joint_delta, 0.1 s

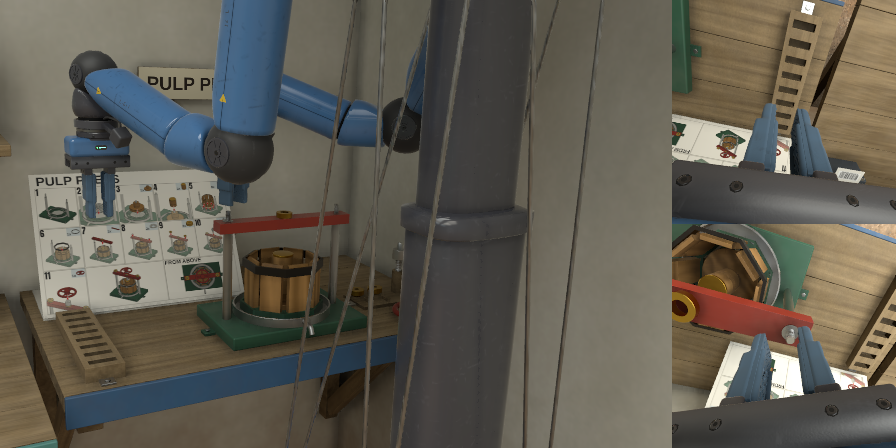R joints -47 16 93 -1 -109 23, 388 113 1006, 1 0 -100, -41 91 -1, 28. L joints 25 -1 114 0 -113 -25, 388 358 1002, 0 -1 -100, 0 100 -1, 18. Torso joints 835. Base. Camera -803 650 1270, 82 -53 -23, -53 -85 5

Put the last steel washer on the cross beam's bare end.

R514440587502477636500 L499499502500499501500 B500500500
